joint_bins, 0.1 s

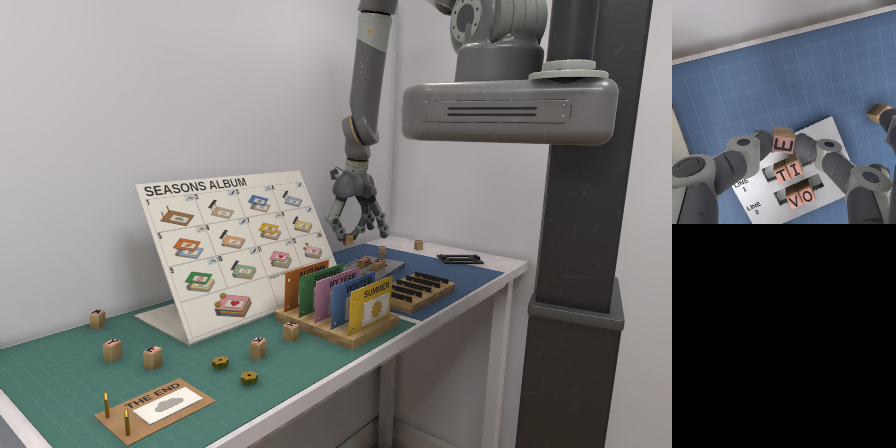R joints 37 52 2 118 42 -3 42, 458 -285 894, 16 -12 -98, -49 -87 3, 17, tips 0 -22 175, 30 97 175, 0 18 177, -30 98 175. Torso joints 956. Base. Camera -97 837 1176, 46 -87 -20, -88 -47 1

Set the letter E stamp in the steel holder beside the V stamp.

139 127 135 132 107 128 109 3 128 128 128 128 128 128 128 128 128 128 128 128 128 128 128 128
